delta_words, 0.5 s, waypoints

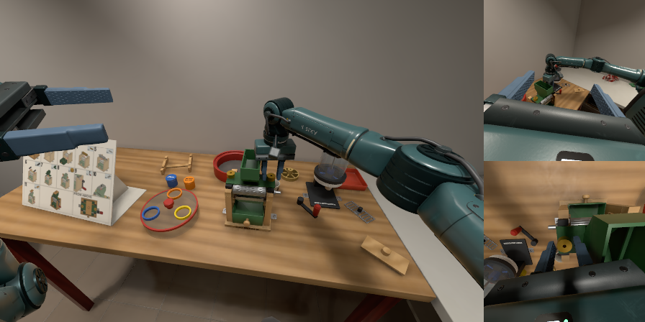R 93 363 459, 0 100 0, -100 0 -4, 35. L -190 81 239, 90 7 44, 43 12 -90, 110. Base. Camera 1433, 0 56 83, 100 0 0

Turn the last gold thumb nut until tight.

R right 0 cw 5 close 22 L right 0
